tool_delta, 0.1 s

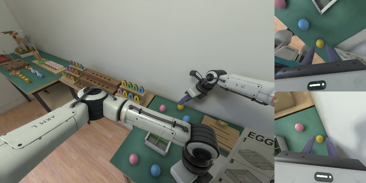R 301 489 479, -17 93 33, 88 0 47, 50. L 172 496 65, 10 98 -18, 88 0 48, 50. Base. Camera 568, 0 65 76, 100 0 0

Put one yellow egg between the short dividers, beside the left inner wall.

R500500500 L505499520500500500500 B500500500
